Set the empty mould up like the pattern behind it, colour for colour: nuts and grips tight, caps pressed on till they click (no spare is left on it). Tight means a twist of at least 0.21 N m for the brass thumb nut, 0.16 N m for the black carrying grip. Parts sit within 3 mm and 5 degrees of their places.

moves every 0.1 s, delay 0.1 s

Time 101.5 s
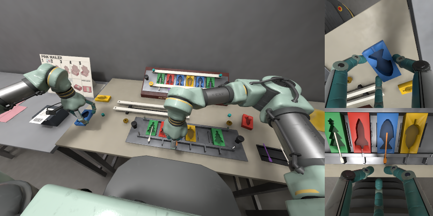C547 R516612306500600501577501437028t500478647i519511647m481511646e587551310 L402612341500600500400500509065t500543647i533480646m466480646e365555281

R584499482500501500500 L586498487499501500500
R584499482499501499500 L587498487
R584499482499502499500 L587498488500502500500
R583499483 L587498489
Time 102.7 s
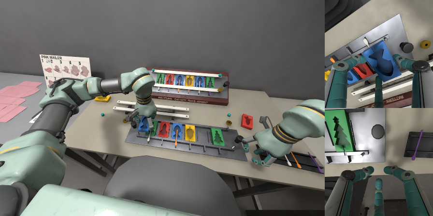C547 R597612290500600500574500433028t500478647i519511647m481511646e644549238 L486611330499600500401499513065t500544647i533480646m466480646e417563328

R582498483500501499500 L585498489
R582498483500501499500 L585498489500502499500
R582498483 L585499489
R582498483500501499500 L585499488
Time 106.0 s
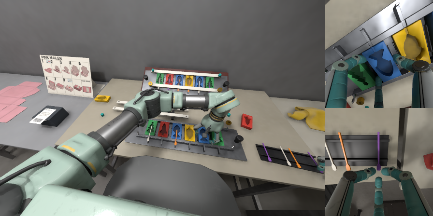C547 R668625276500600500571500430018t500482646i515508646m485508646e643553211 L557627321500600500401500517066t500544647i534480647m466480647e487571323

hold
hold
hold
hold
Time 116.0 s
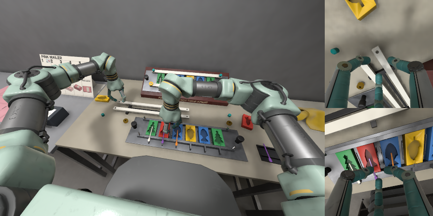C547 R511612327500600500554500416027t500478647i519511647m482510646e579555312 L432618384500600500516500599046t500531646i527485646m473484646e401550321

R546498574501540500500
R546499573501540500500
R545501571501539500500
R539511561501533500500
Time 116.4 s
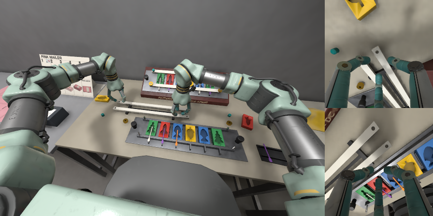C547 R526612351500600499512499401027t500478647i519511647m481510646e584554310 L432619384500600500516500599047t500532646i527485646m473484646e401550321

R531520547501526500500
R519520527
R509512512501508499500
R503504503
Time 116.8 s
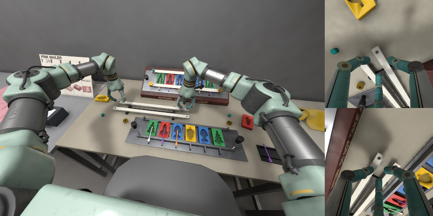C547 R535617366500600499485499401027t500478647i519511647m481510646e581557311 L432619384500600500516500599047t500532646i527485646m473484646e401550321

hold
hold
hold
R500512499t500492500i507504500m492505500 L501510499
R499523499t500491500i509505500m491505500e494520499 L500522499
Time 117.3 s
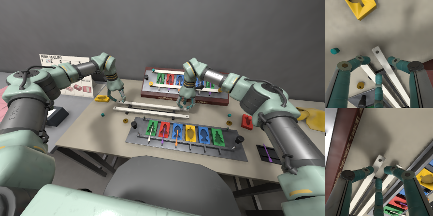C547 R536618367500600500483500401027t500478647i519511647m481510646e580557311 L432618384500600500516500599047t500532646i527485646m473484646e401550321

R499529499i507504500 L500527499
R500525499t500497500 L500524499
R500516499 L501514499
hold
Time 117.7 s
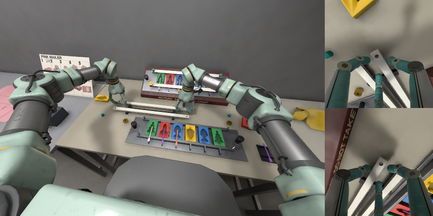C547 R535626367500600500483500401046t500469647i527515647m473515646e579563311 L432626384500600499516501599047t500532646i527485646m473484646e401554321

L501501498
hold
hold
R501499499t500509500i492496500m507496500 Lt500492500i493504500m507504500
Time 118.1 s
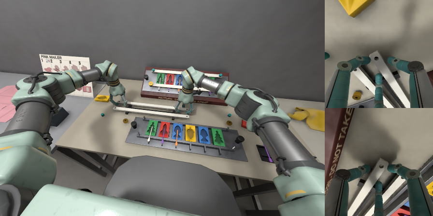C547 R535628367500600500483500401046t500469647i527516647m473515646e579565311 L432628384500600500516500599047t500532646i527485646m473484646e402555321

Rt500512500i490494500m510494500 L500499499t500488500i490506500m510506500
Rt500506500i495497500m505497500 Lt500489500m510506500
R501499498t500504498i494496498m506497498 Lt500497499i496502499m504502499
Rt500507497i492495496m508495496 Lt500495497i494504496m505504497
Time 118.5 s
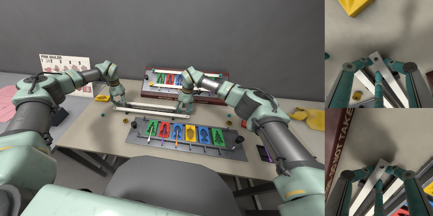C547 R535628367500600500483500401032t500476647i520512647m479512647e579565311 L432628384500600500516500599030t500523647i520488647m480488647e402556321

Rt500507497 L501498498i494505496m505504496
R501495499t500508497i494495497m505495498 L501494498t500492497i494505497m506505497
R501490498i497495498 L501490498m504505498
R501484498m502495499 L501484498i496505499
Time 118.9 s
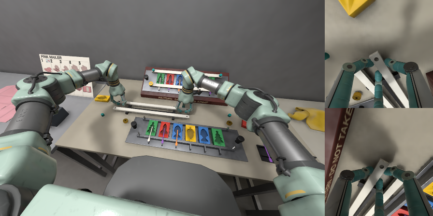C547 R535628367500600500483500401026t500477646i516511645m483511645e579565311 L432628384500600500516500599026t500523646i517489645m483489645e402555321

R501481498 L501481498
R501484498 L501484498i495505498m505504498
Ri498494498m502494498
hold
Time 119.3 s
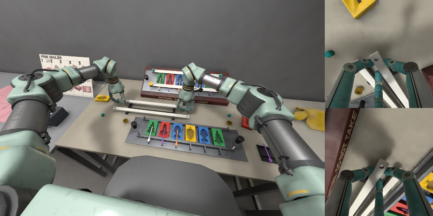C547 R535623367500600500483500401026t500477646i516511645m483511645e579561311 L432623384500600500516500599025t500523646i516489646m484489645e401553321

hold
L501498499
hold
R503490496t500509497i497493498m503493498 L503489496t500491497i494505496m505505497
R508476493 L508475492i493506496
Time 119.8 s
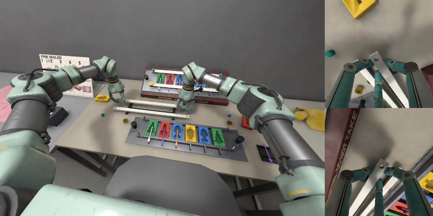C547 R535623367500600500483500401026t500477646i516511645m483511645e579561311 L432623384500600500516500599025t500523646i516489645m484489645e401552321

R519468485t500510496 L519467485m505505497
R532472474i498493498m502493498 L532471475
R542482465 L542481467i495506498
R548491461 L548490462500501500500
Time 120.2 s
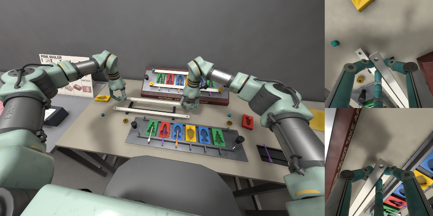C547 R542615362501600500483500401025t500477647i516510645m483510645e587556309 L438614379500600500516500599023t500523647i514489645m485489644e400548320

R550496460 L550495461
R550498460 L550498461
R549499459500501500500e550507465 L549499460
R549499459e548505463 L549498460
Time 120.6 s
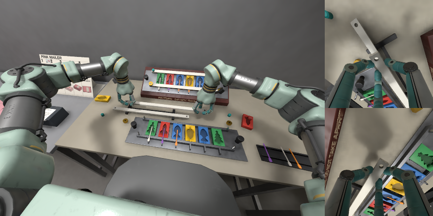C547 R557613349500600500483501401025t500476647i516510645m483510645e604556300 L454613367500600500517500599023t500523647i514489645m486489644e400547320

R550499459e546504460 L550498460
R550499459 L550500460
R548501461 L548502462
R544507464 L544507465
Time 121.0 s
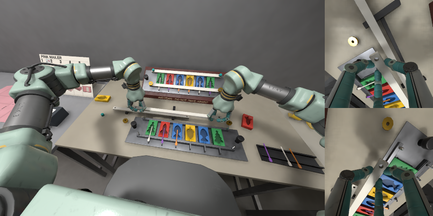C547 R573613336500600501482501402025t500476647i516510645m483510645e620557287 L470613355500600500517500599023t500523647i514489645m486489644e405548324

R534510471 L534509472
R520507482499500500500 L520507483
hold
hold
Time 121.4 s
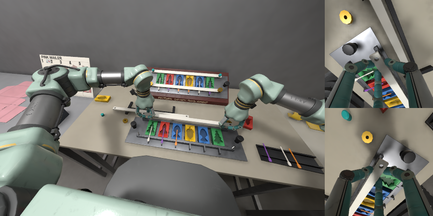C547 R583616328500600500482500402025t500476647i516510645m483510645e629558275 L480616347499600500517500599023t500523647i514489645m486489644e412551327

R499499499
hold
hold
hold
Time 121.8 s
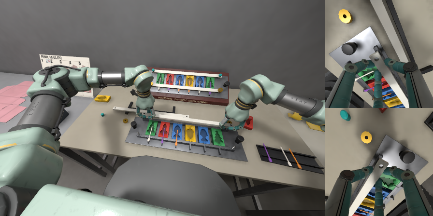C547 R584617328500600500482500402025t500476647i516510645m483510645e630558274 L480616346500600500517500599023t500523647i513489645m486489644e413551327

R498498500 L498498498
R497499500 L497499498
R497501500 L497502498
R498505499 L498505499
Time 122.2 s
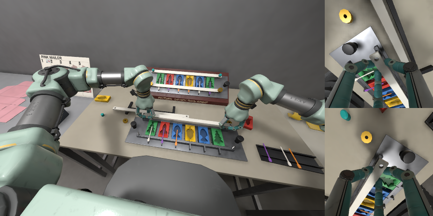C547 R583617328500600500482500402025t500476647i516510645m483510645e630558275 L480616346500600500517500599023t500523647i513489645m486489644e412551327

R499508499 L499509499
R499510499 L499510499
R499511499 L499512499
R499512499 L499512499
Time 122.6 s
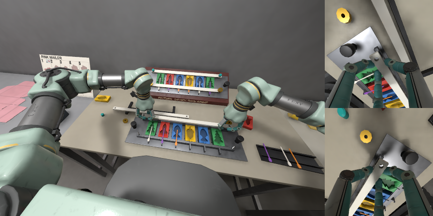C547 R583620328500600500482500402025t500476647i516510645m483510645e629559275 L480619346500600500517500598023t500523647i513489645m486489644e412553327

R499512499 L499513499
R500511499 L500512499
R500508499 L500508499
hold
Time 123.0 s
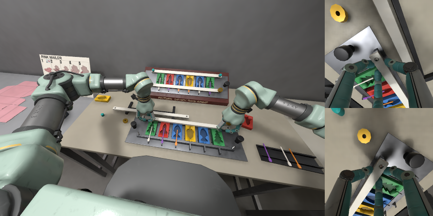C547 R583624328500600500482500402025t500476647i516510645m483510645e629562275 L480624346500600500517500599022t500523647i513489645m486489644e412556327

Ri499494499m501494499
hold
R500501499
hold
hold
L499500499
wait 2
Rt500506498i499497499m500497500 Lt500495498i498503498m502502499
R500500499t500501500i500500501m501500500 L499499500t500499500i500500501m500500501
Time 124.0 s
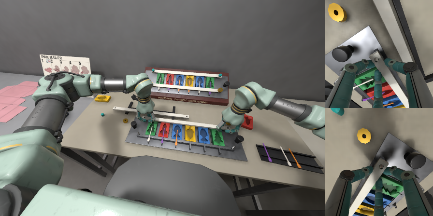C547 R583624328500600500482500402025t500476647i517510646m483510645e629562275 L480624346500600500517500599022t500523647i513489645m486489644e412556327

Rt500499500i501501500m499501500 L499498500t500501500i501499500m499499500
R500498499t500498500i503501500m497501500 L499497499t500503500i503499500m497498500
R500492498t500496499i504502499m496502500 L499491499t500503499i504498499m496498500
R500484498t500494499i509504500m492504501 L499482499t500506499i509496500m492496501
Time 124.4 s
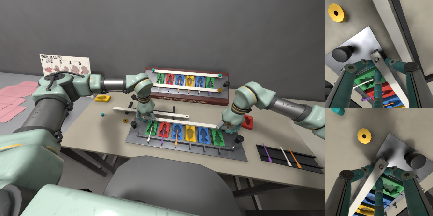C547 R583624328500600500482500402028t500474647i517511646m483511644e629562275 L479624346500600500517500599026t500525647i514488645m485488644e412556327

R502472496501498500500t500496500m492504502 L498469499t500504500i509497501m492497502
R506465491501494500500t500498500i505503501 L492461500i508498501m493498502
R520466477500485500500 L474458503i505499501
R535472463500475500500i501501501 L454462508m497500501
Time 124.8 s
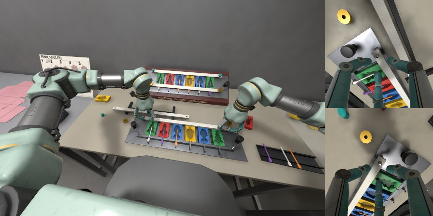C547 R584618327500600501484501401043t500469647i525515646m475515646e630558274 L479617346500600500517500599041t500530647i524485646m477485646e411552327

R547482451500467500500 L436473511
R552490445500463500500 L426485513
R553496443500462500500 L421494514
R554499443499461500500 L419498515
